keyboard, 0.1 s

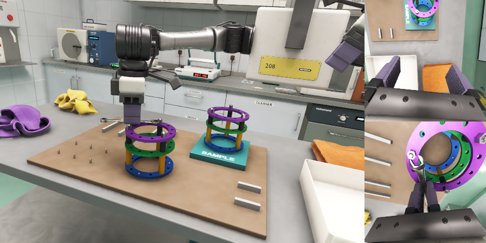R -106 190 524, -1 100 0, 15 0 -99, 10. L 353 22 532, -39 89 22, 51 1 86, 94. Camera 317, 3 34 94, 100 -8 0

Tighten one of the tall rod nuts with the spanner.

R> w1 x10
